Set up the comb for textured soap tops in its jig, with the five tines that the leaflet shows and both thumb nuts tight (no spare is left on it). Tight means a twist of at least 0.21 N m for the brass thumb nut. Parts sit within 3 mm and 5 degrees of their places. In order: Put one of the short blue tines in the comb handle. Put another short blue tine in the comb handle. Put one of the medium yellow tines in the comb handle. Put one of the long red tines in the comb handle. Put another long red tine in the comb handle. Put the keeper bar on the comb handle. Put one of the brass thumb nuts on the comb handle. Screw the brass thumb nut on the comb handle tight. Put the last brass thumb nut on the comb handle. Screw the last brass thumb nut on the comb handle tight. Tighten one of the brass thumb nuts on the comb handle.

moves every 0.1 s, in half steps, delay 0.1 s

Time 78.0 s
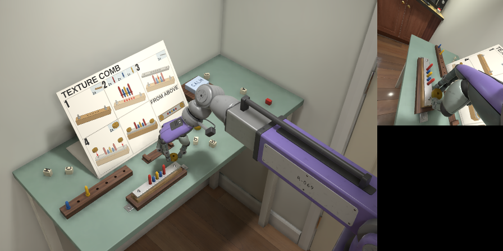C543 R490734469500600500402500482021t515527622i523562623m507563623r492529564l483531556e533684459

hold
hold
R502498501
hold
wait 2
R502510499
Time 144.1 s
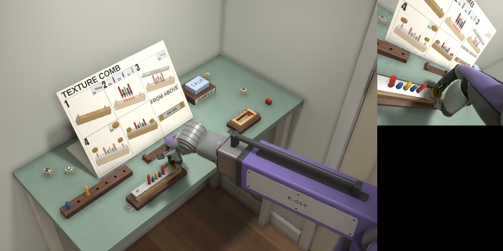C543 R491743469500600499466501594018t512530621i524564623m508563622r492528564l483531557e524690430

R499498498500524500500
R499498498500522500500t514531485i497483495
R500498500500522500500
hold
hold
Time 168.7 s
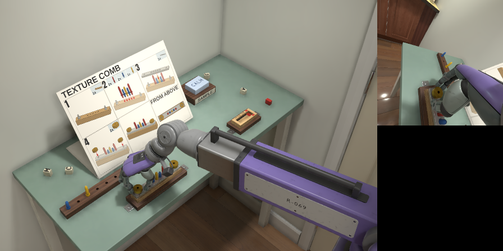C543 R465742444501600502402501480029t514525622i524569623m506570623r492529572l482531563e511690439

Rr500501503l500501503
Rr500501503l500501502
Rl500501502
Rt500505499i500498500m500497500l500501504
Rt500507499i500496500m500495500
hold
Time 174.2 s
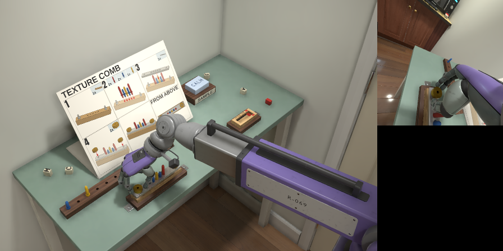C543 R465742444500600500404500473029t515525622i524569623m507570622r492531578l482533570e511690441

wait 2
Rt500503500i500498500m500497500
Rt500504500i500497500m500496500
Rt500504500i500497500m500496500
Rt500501500i500497500m500496500
Rt500499500i500496500m500496500
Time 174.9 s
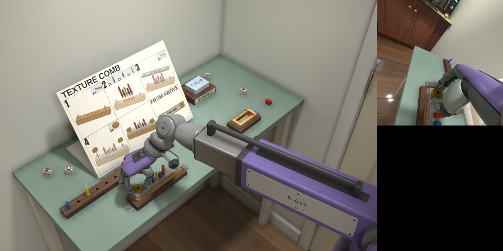C543 R465742444500600500404500473023t515527622i524566623m507565623r492531578l482532570e511690440

Rt500501500i500501500m499500500
Rt501507498i500499499m499499499r500500498l500500499
Rt501512497i499497499m500497498r500499496l501499496
Rt501512496i499495499m500495498
Rt501511497i499495499r500499496l502499496
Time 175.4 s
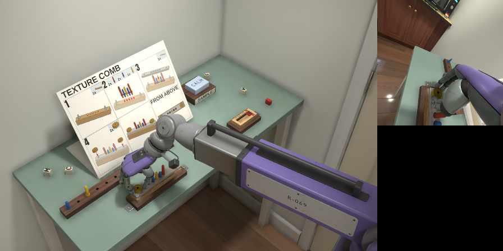C543 R465742444500600500404500473021t515529621i524566623m506565622r492531575l482532567e511690440

R500498500500524500500r500499496l502500496
R502500499500566500500r500499496l501500496
R502500499500602500500r500499496l501499496
R502498499502616499500r500499496l500499496
R500498500502620501500i499495499r500499496
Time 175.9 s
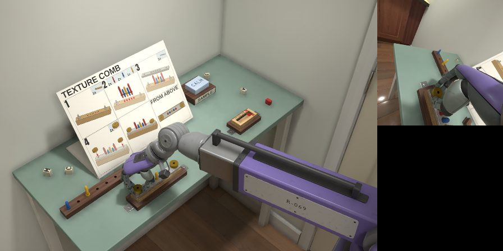C543 R465742444501600499404501530021t514529621i524565622m506565622r492529570l484530560e513690427

R500498500502618501500r500499496l500500498
R500498500502620501500r500500496l500501498
R501498502502620499500
R501498502504620499500
R501500502503620497500r500500497
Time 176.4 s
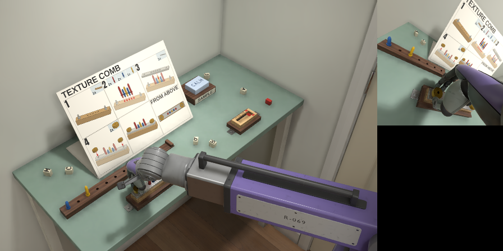C543 R465742444499600499483501598021t514529621i523565622m506565622r492529565l483531557e500690410

R501498502501598498500
R501498502502554499500
hold
hold
R502498501499500498500
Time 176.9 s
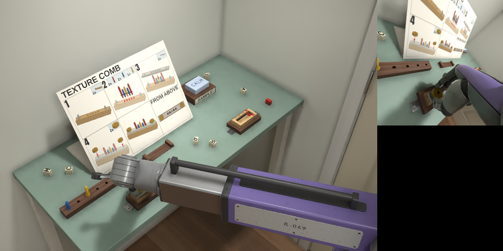C543 R464742444499600500516500599021t514529621i523565622m506565622r492529564l483531556e488690408

hold
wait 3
Rt502505499i500498500m500497500r500500499
R502500501500492500500t499500500i500501500m500501500r500500501
R502500501500454500500t500499500r499500500
R502500501500414500500i500501500r500500499
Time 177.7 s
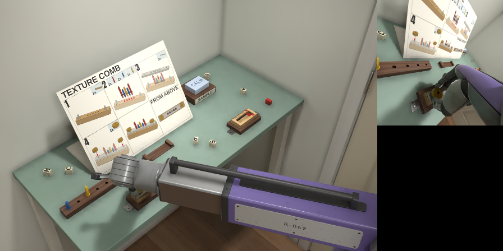C543 R464742444500600500512500599023t513528622i523566623m506566623r492528565l483531556e490690408

R504498501500388500500t500499500i500501500m500501500r500500499
R504498501499380502500i500501500m500501500
R502496501499380502500
R503496503499382502500
R503496503499382504500i500499500
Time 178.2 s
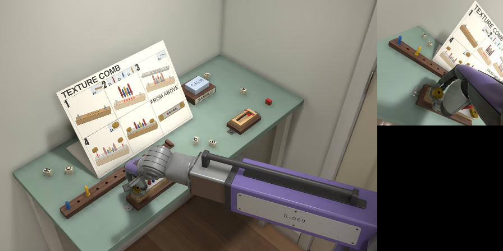C543 R465742444502600500427502569026t514527622i523567623m506567623r492528565l483531557e510690419

R503496503499382504500t501499500i500501500m500501500r500500503l500499504
R502496501499382504500r499501505l500500505
R501496502499388502500m500501500r499501505
R501496502497424503500m500501500l500501504
R501496502497464503500i500501500r500501503l499501504
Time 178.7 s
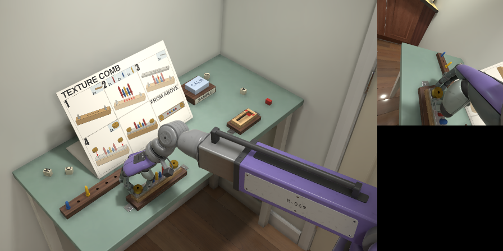C543 R465742444501600501402501481027t514526622i523568623m506568623r491529570l483531561e511690439

Rr500502504l500501507
Rr500501503l500501506
R502498499r500501503
Rt501503500i500499500m500497500r500500503l500501504
Rt501505500i500497500m500496500
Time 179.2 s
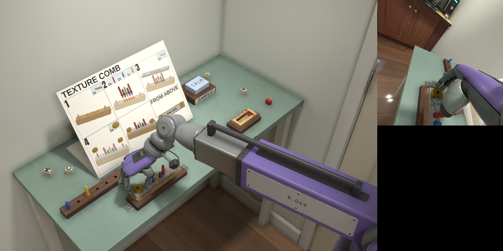C543 R465742444500600500404500473026t515527622i523568623m506567623r492531577l482532569e511690441

Rm500496500l500500502
Rt500499500i500497500m500496500
Rt500501500i500501500m501500500
Rt501506498i500499500m500499499r500500499l501500500
Rt501512496i500497499m500497498r500499496l501499497
Rt501513496i499495499m499495498l502499496
R502498499500524500500r500499496
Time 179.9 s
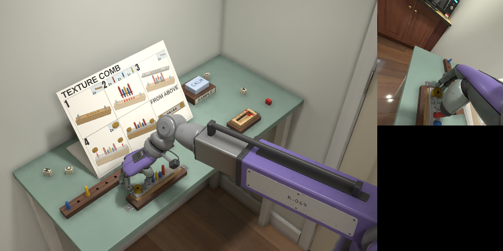C543 R465742444500600500404500473021t515529621i524566623m506565622r492530576l482531567e511690441

R502498499499568498500m500495498r500499496l502500496
R502498499499602498500t502511497r500499496l501499496
R502498499502616499500r500499496l501499496
R501498498502620501500r500499496l501499496
R499498498502620501500r500499496
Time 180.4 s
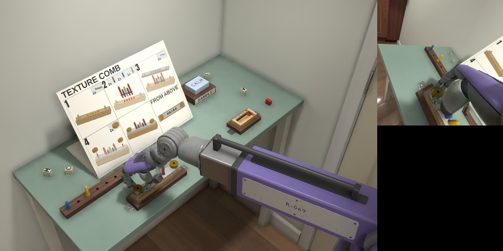C543 R465742444501600499412501548021t514530621i523566623m506565622r492529570l484530561e513690423

R500498500502620501500r500499496l500500498
R498498501504620499500r500499496l500501498
R498498501504620499500
R499498502502620499500
R501498502502596499500t504511497r500501498l500501499
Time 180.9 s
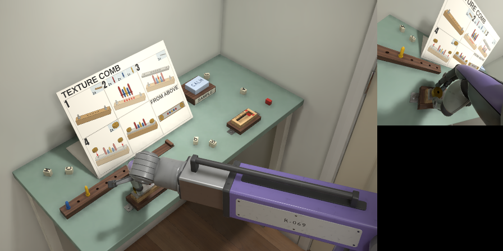C543 R465742444499600499493501600021t514530621i523566623m506565622r492528566l483531558e495690409

R501498502501554498500
hold
Rr500501497
hold
Rt502508498i500497499m500496499r500500499
R500498500t501503500i500499500m500499500r500500501
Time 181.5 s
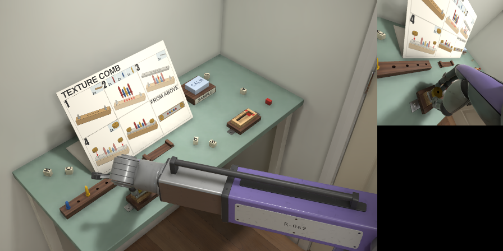C543 R465742444500600500516500599022t515529622i524566622m506565622r492529564l483531556e488690408

R500498500500492500500t500499500i500501500m500501500
R500498500500454500500
R501500502500412500500t500499500i500501500m500501500
R504500501500388500500t500499500
R504498501501382502500
R504496501501382502500i500499500
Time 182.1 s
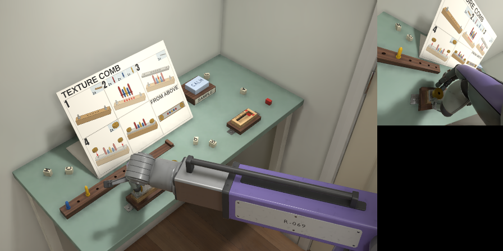C543 R464743444501600500451501587026t515527622i524568623m506567622r492529565l483531557e504690412

R504496501501382502500
R503496503499380502500
R503496503499380504500
R501496504497382505500
R501496502497388503500
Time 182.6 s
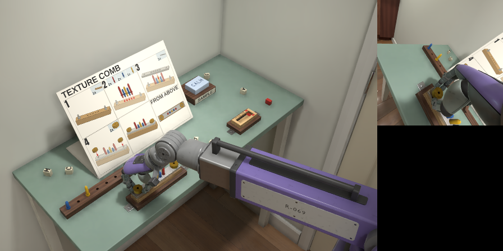C543 R465742444501600501401501516026t514527622i523567623m506567622r492529565l483531557e513690431

R501496502497424503500
R502496501499466502500
hold
R502498499
hold
